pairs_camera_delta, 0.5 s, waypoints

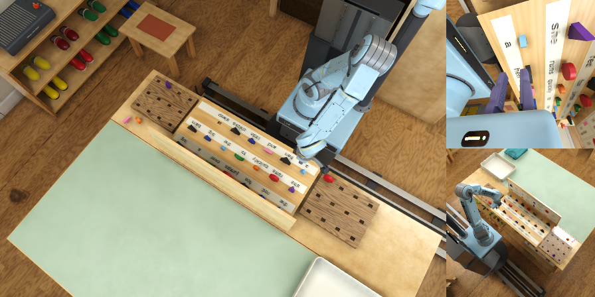R 307 48 1325, 6 37 93, -56 78 -28, 22. Base. Camera 1342, -6 -37 -93

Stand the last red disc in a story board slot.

position x=+100 y=+58 z=-21 rotation rx=+0.0 ry=+0.0 rz=+0.0 | base forward=+0 left=+0 turn_left=+0.0
